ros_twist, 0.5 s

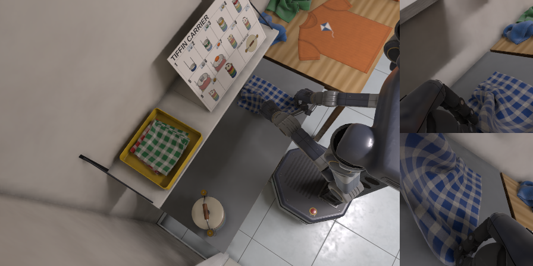R 309 -146 16, 2 5 -100, 97 -25 1, 0, tips 17 41 125, 25 46 124, 8 53 125, -10 43 56, -22 42 51. L 392 27 178, 11 -19 -98, -91 37 -17, 0, tips 14 -40 125, 24 -50 126, 6 -52 126, -10 -43 56, -22 -41 51. Base. Camera 205 588 1484, 29 -21 -93, -82 -56 -13

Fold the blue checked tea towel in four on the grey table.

right_twist: {linear: {x: 0.020, y: -0.013, z: 0.098}, angular: {x: 0.03, y: -0.06, z: 0.16}}
right_gripper: {position: 0.000}
right_thumb: {thumb_x: 0.000, thumb_y: 0.000, thumb_z: 0.000}
right_index: {index_x: 0.000, index_y: 0.000, index_z: 0.000}
right_middle: {middle_x: 0.000, middle_y: 0.000, middle_z: 0.000}
right_ring: {ring_x: 0.000, ring_y: 0.000, ring_z: 0.000}
right_little: {little_x: 0.000, little_y: 0.000, little_z: 0.000}
left_twist: {linear: {x: -0.004, y: 0.015, z: 0.034}, angular: {x: 0.00, y: 0.00, z: 0.00}}
left_gripper: {position: 0.000}
left_thumb: {thumb_x: 0.000, thumb_y: 0.000, thumb_z: 0.000}
left_index: {index_x: 0.000, index_y: 0.000, index_z: 0.000}
left_middle: {middle_x: 0.000, middle_y: 0.000, middle_z: 0.000}
left_ring: {ring_x: 0.000, ring_y: 0.000, ring_z: 0.000}
left_little: {little_x: 0.000, little_y: 0.000, little_z: 0.000}
cmd_vel: {linear: {x: 0.000, y: 0.000}, angular: {z: 0.000}}
